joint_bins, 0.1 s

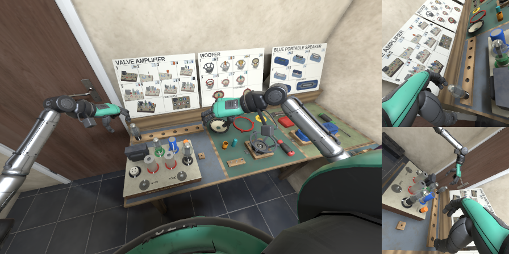R joints 2 51 3 129 77 -69 -44, 405 -202 243, 34 5 -94, 31 94 16, 61, tips 15 8 124, 24 85 125, 6 85 125, -10 40 66, -21 39 60. L joints 37 35 -25 90 61 -70 -32, 562 193 177, 12 1 -99, -62 78 -7, 65, tips 15 -7 124, 24 -87 126, 6 -87 125, -10 -40 67, -21 -39 60. Torso joints 365. Base. Head -14 46. Camera 90 -20 602, 66 -17 -74, -25 -97 1

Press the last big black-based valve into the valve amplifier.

118 125 143 122 136 131 109 162 128 128 128 128 128 128 128 128 128 128 128 128 128 128 128 136 119 123 113 124 127 132 175 128 128 128 128 128 128 128 128 128 128 128 128 128 128 128 128 128 128 128 128 128
